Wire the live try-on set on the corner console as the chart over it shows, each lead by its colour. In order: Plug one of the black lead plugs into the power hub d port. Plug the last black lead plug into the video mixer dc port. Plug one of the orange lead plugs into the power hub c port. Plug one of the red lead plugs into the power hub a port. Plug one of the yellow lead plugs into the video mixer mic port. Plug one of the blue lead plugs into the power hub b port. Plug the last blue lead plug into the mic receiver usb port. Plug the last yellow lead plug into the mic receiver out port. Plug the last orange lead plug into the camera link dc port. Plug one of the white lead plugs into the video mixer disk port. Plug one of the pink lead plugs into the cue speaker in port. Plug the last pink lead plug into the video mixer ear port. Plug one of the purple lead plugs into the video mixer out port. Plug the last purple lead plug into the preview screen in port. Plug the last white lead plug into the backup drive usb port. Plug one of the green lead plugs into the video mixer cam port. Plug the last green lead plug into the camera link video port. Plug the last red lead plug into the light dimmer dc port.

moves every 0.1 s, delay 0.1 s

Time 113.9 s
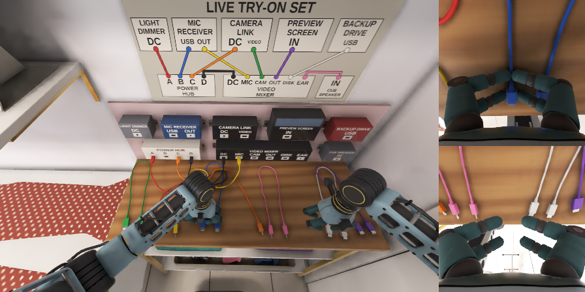C549 R579650300500600498600500498025t519480609i519521609m481520609r481479609e615593234 L487671313500600498600500493000t519507609i519491609m481484609r481516609e431617261 E500549

L500488499500504500500
L500481500500513500500t500497497i500505496m500504498r500496498
L500475502500522500500t500493493i500511491m500511494r500489494e493492516
L497473506500531500500t500489489i500516485m500516489r500484489
L493474510499536500500i500516485m500515489r500485489
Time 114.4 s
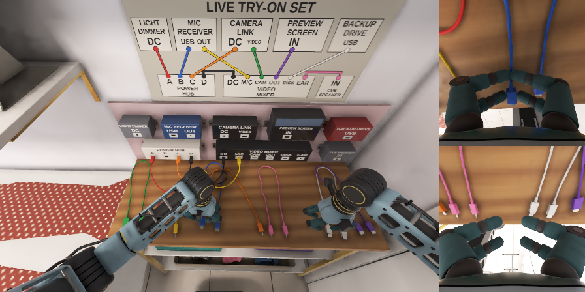C549 R579650300500600498600500498025t519480609i519521609m481520609r481479609e615592234 L487665314500600498598500482000t519505610i519492610m481485608r481514608e430616263 E500549

L488478512499539500500i500516486
L485482512499540501500t500490492i500515487
L482486511499540501500
L481488510499540500500
L480490508499540500500
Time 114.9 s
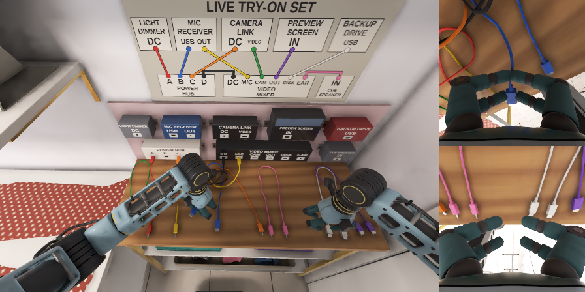C549 R579650300500600498600500498025t519480609i519521609m481520609r481479609e615592234 L483656318498600498574501433000t519505609i519493609m481486608r481513608e425610272 E500549

L478492506500541500500
L477493505500541500500
L476494503500541500500e475483506
L476494503499540500500
L475495503499540500500
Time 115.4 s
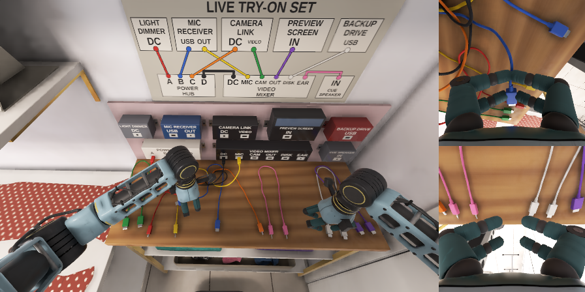C549 R579650300500600498600500498025t519480609i519521609m481520609r481479609e615592234 L474653321497600500525500403000t519505609i519493609m481486608r481513608e415605275 E500549

L474496503499540501500
L474496504500541501500
L473497505500541501500
L474497507500541500500
L474498510500540500500
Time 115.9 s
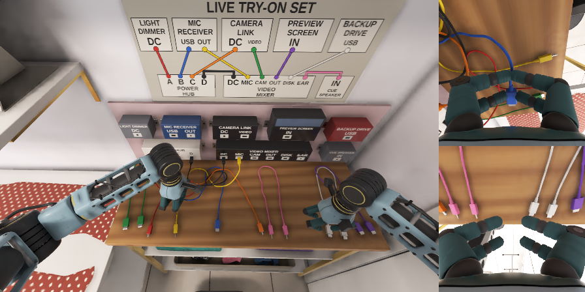C549 R579650300500600498600500498025t519480609i519521609m481520609r481479609e615592234 L464651323496600501467500406000t519505609i519493609m481486608r481513608e406598276 E500549

L476499513500540500500
L477499517500540500500
L480500520500541501500
L482500523500541501500
L485500525501540500500
